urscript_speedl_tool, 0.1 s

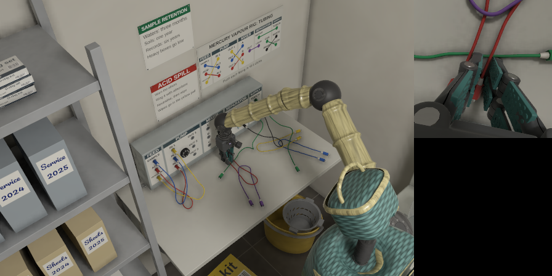R -11 1519 1370, 2 100 -3, -77 0 -64, 13. Base. Camera 1539, -5 71 71, 100 7 0

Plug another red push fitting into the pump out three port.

speedl(in_tool([0.009, -0.001, -0.123, 0.00, 0.00, 0.00]), a=5)
rq_move(254)
set_base([0.000, 0.000, 0.00])
